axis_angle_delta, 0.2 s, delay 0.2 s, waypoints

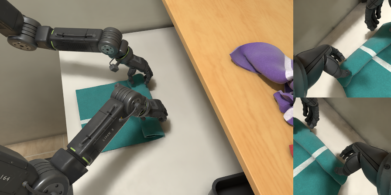R 524 -13 61, -3 8 -100, 98 18 -2, 35, tips 13 15 104, 18 63 105, 3 63 105, -11 64 102, -24 65 91. L 521 142 61, -3 -8 -100, -99 14 2, 36, tips 13 -15 104, 17 -63 106, 3 -64 105, -10 -64 102, -24 -65 92. Base. Camera 362 -490 851, 17 57 -81, 97 -24 4

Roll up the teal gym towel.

right position: 2.3 0.0 0.0; rotation: 0.27 0.92 0.29 0.5; gripper: 3.5; thumb: 0.0 0.0 0.0; index: 0.0 0.0 0.0; middle: 0.0 0.0 0.0; little: 0.0 0.0 0.0
left position: 2.5 0.0 0.0; rotation: 0.65 0.76 0.02 0.5; gripper: 3.6; thumb: 0.0 0.0 0.0; index: 0.0 0.0 0.0; middle: 0.1 0.0 0.0; ring: 0.0 0.0 0.0; little: 0.0 0.0 0.0
base: -2.0 0.0 -0.1
